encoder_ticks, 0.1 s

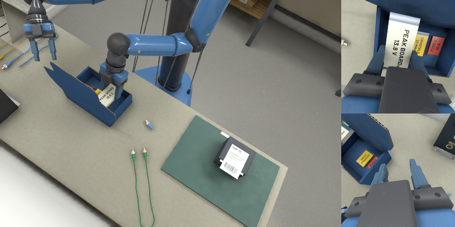R joints 19 3 102 48 -84 -65, 543 -201 970, 49 61 -62, 77 -64 -1, 50. L joints -26 1 110 -9 -96 29, 467 66 929, 30 3 -95, 10 -100 0, 55. Torso joints 757. Base. Camera 758 469 1754, -41 -18 -89, -62 77 13
2264,2083,3210,2591,1087,1309,50,1752,2063,3302,1944,955,2383,55,757,0,0,2048

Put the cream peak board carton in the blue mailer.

2264,2084,3209,2591,1087,1309,50,1755,2066,3260,1953,977,2386,48,757,0,0,2048
